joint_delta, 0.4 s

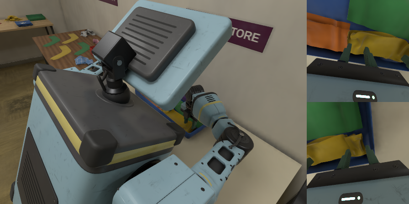R joints 105 2 -83 70 71 -91 70, 549 36 52, 6 -2 -100, -5 -100 1, 43. L joints 115 39 -98 92 84 -77 51, 558 215 51, 6 0 -100, -6 -100 0, 37. Torso joints 387. Base. Camera -43 -326 714, 52 59 -62, 76 -65 2

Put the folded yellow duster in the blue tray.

R500479500470498504486500 L508504506504507489498500 B500500500
